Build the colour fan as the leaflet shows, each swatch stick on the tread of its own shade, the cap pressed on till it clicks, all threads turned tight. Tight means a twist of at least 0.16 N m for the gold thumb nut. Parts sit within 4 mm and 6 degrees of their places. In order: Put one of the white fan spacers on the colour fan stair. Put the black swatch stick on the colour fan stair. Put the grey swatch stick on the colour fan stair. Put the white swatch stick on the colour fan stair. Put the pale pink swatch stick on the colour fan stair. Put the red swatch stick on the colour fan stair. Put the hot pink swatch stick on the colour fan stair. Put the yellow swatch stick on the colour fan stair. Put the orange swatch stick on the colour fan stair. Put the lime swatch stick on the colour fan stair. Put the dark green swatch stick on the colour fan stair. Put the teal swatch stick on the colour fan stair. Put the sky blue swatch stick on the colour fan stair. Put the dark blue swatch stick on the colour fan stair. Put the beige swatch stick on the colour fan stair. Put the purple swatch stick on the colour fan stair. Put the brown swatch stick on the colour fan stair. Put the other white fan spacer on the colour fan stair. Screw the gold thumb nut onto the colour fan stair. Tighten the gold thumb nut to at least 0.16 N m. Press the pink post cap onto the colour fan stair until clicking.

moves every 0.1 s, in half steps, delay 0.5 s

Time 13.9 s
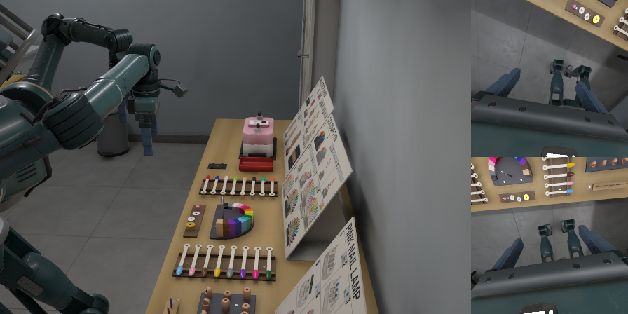C524 R447618529500600500505500400110e427575458 L419620592499600500505500400110e362565641

hold
R500496500 L500496500
R500484500e500484500 L500484500e500484500
R500468500e500466500 L500468500e500466500
R500454500e500456500 L500454500e500456500
R500446500e499454503 L500446500e499454498
R500450500e499454503 L500450500e499456498
R500458500e500458500 L500458500e500458500
R500462500e500460500 L500462500e500458500
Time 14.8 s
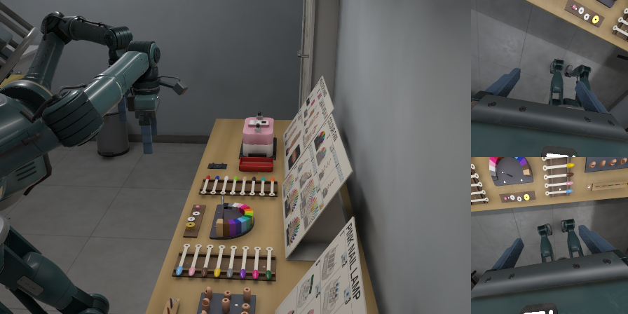C524 R447615529500600500505500400110e427573458 L419617592499600500505500400110e362564641

R500460500e500460500 L500460500e500458500
R500458500e500458500 L500458500e500458500
R500462500e500460500 L500462500e501460502
R500474500e503464497 L500474500e503464503
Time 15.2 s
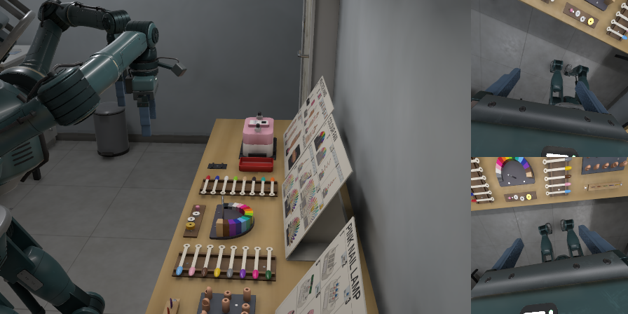C524 R447604529500600500505500400110e427563458 L419606592499600500505500400110e362554640

hold
L500498500
R500500500
hold
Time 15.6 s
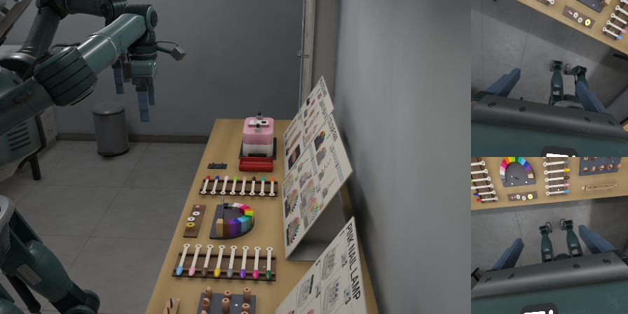C524 R448595529500600500505500400110e427554458 L419597592499600500505500400110e362545640

hold
hold
B503503499
B510508497
